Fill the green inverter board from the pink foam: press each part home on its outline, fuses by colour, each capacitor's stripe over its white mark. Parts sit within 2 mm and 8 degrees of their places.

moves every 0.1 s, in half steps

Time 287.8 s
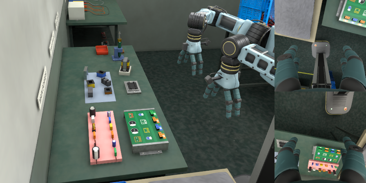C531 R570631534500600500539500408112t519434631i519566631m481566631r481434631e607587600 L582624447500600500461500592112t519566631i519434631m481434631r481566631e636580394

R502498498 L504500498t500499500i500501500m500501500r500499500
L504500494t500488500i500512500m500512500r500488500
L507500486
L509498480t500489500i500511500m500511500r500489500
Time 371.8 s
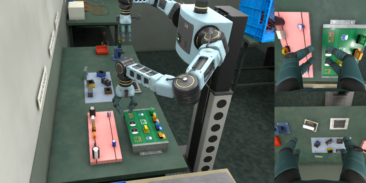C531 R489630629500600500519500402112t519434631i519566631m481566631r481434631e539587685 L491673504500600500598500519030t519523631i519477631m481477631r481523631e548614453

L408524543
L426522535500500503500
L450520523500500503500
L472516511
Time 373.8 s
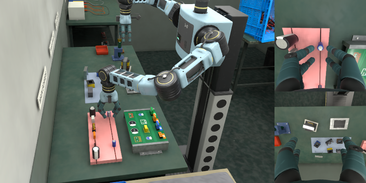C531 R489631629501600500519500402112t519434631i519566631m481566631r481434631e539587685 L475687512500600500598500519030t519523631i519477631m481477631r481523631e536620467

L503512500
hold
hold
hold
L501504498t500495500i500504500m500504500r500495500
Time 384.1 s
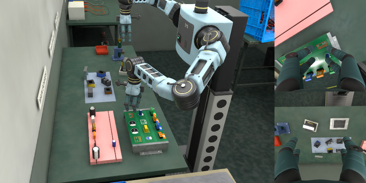C531 R489630629500600500519500402112t519434631i519566631m481566631r481434631e539587685 L500675511498600496536505593027t519522631i519478631m481478631r481522631e551620454

L371488466504588498500
L368498466504590498500
L370504468503590500500
L374508471503586500500
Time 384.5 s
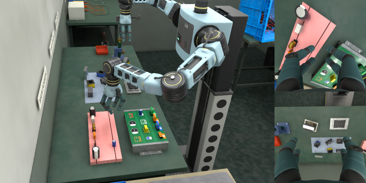C531 R489630629500600500519500402112t519434631i519566631m481566631r481434631e539587685 L477675505499600499579501561027t519522631i519478631m481478631r481522631e541616460

L384512476500578500500
L400514480500566500500
L422516484500554500500
L447516488499538502500
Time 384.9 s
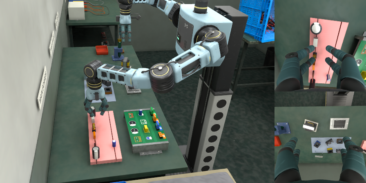C531 R489631629500600500519500402112t519434631i519566631m481566631r481434631e539587685 L459678502501600500597499526027t519522631i519478631m481478631r481522631e530614471

L469514492500524503500
L486510495
hold
L501502498499500502500
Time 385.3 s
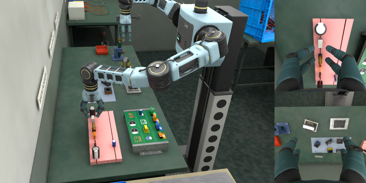C531 R489630629500600500519500402112t519434631i519566631m481566631r481434631e539587686 L456679501500600500598500518027t519522631i519478631m481478631r481522631e528613475

hold
hold
hold
L503498500
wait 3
L501504498
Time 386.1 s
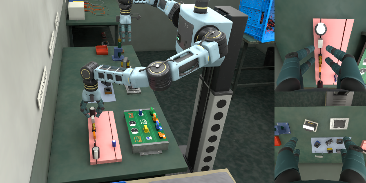C531 R489631629501600500519500402112t519434631i519566631m481566631r481434631e539587685 L456679501500600500598500519027t519522631i519478631m481478631r481522631e528613475

L502512497
L504522498500498500500
L504530498
L504536498
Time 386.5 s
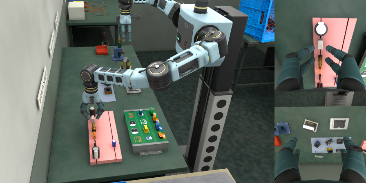C531 R489630629501600500519500402112t519434631i519566631m481566631r481434631e539587685 L456683501500600500598500519027t519522631i519478631m481478631r481522631e528615476

L504536498
L503530500
L503522500
hold
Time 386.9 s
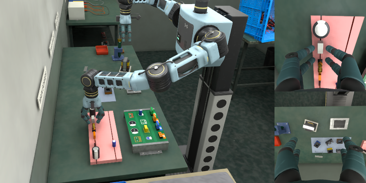C531 R489631629501600500519500402112t519434631i519566631m481566631r481434631e539587685 L456689501500600500598500519027t519522631i519478631m481478631r481522631e528617478

hold
hold
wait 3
L504498498
hold
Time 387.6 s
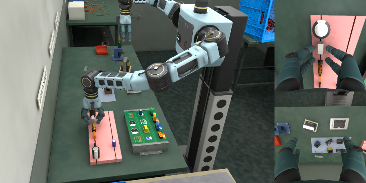C531 R489631629501600500519500402112t519434631i519566631m481566631r481434631e539587685 L456689501500600500598500519027t519522631i519478631m481478631r481522631e528617478

hold
hold
L502502497t500496500i500505500m500505500r500495500
L502506497
L504506498i500505500r500495500
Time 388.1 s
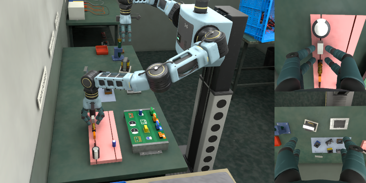C531 R489631629501600500519500402112t519434631i519566631m481566631r481434631e539587685 L456690501500600500598500520022t519519631i519481631m481481631r481519631e528617478

L504504498t500496500i500505500m500504500r500495500
Lt500496500i500505500m500504500r500495500
Li500505500m500504500r500495500
Lt500496500i500505500m500504500r500495500
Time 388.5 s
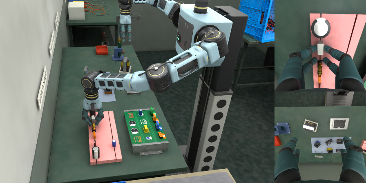C531 R489631629501600500519500402112t519434631i519566631m481566631r481434631e539587685 L457690500500600500598500519013t519515631i519486631m481485631r481514631e528617478

Lt500498500i500501500m500504500r500495500
Lt500501500m500504500r500495500
Lm500504500r500495500
Lm500504500r500495500
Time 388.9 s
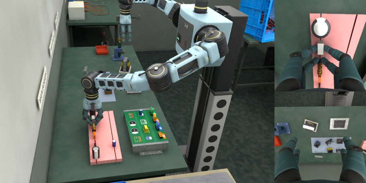C531 R489631629501600500519500402112t519434631i519566631m481566631r481434631e539587685 L457690500500600500598500520013t519515631i519486632m481490631r481508631e528617478

Lm500504500r500496500
L503496500m500504500
L503490500t500493498i500512495m500509496r500490495
L503482500t500486494i500523489m500520489r500480488
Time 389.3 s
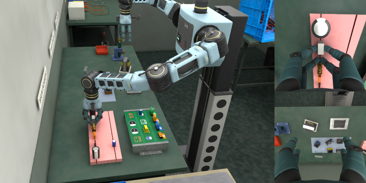C531 R489631629501600500519500402112t519434631i519566631m481566631r481434631e539587685 L457690501500600500598500519012t519515631i519487631m481493631r481506631e528617478

L504474498t500481491i500530483m500527482r500472481
L504472498
L503474500t500482491m500526483
hold
